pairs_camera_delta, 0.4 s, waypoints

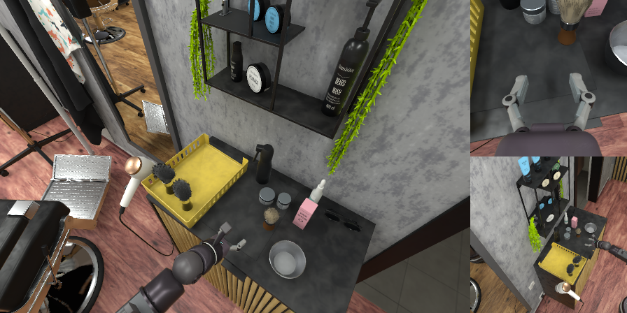R 1 245 714, 60 -14 79, 71 54 -45, 53. Camera 775, 1 -64 -77

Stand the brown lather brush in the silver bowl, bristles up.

position x=+59 y=+3 z=+14 rotation rx=-3.0 ry=-0.4 rz=+4.0
